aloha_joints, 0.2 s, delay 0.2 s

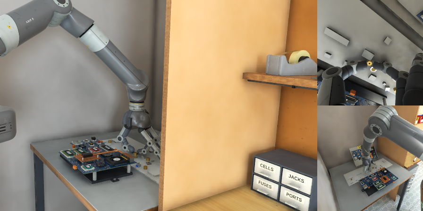R joints -5 57 -35 91 28 53 28, 623 -200 17, 0 0 -100, 0 -100 0, 13, tips 0 -19 158, 30 122 159, 0 17 160, -30 125 157. Torso joints 780. Base. Camera -464 -777 437, 90 40 -18, 41 -91 4
[-0.085, 0.996, -0.607, 1.593, 0.489, 0.927, 0.485, 0.09, 0.000, -0.019, 0.158, 0.030, 0.122, 0.159, 0.000, 0.017, 0.160, -0.030, 0.125, 0.157, 0.780, 0.000, 0.000, 0.000]

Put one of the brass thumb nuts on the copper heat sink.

[-0.085, 0.996, -0.607, 1.594, 0.491, 0.924, 0.485, 0.03, 0.000, -0.014, 0.158, 0.030, 0.124, 0.157, 0.000, 0.012, 0.160, -0.030, 0.125, 0.157, 0.780, 0.000, 0.000, 0.000]
